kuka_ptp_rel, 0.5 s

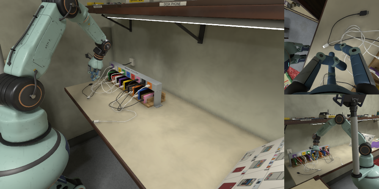R joints -32 31 95 25 57 25, 366 354 134, -30 31 -90, 94 -9 -34, 26, tips 0 29 103, 15 9 146, -15 9 147. Torso joints 287. Base. Camera 7 -655 536, 55 70 -46, 79 -62 1

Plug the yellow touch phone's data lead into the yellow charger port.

PTP_REL {A1 -8.31, A2 10.67, A3 -16.70, A4 -15.10, A5 18.13, A6 -13.28}
GRIP(26.5)
